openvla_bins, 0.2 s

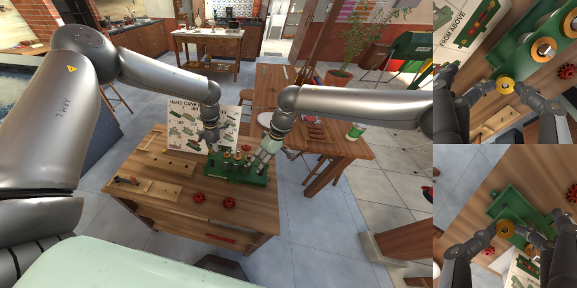R 227 70 654, -1 69 73, -82 41 -39, 25, tips 0 -22 144, 23 78 145, 0 21 146, -23 87 142. L -24 29 693, 0 69 72, 48 63 -61, 25, tips 0 23 144, 23 -77 145, 0 -20 146, -23 -87 141. Base. Camera 675, 0 -69 -72

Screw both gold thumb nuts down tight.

128 128 128 128 89 88 53 128 126 129 128 128 128 128 133 129 128 128 128 128 128 128 128 90 88 52 128 131 128 128 128 128 128 124 129 128 128 128 128 128 128
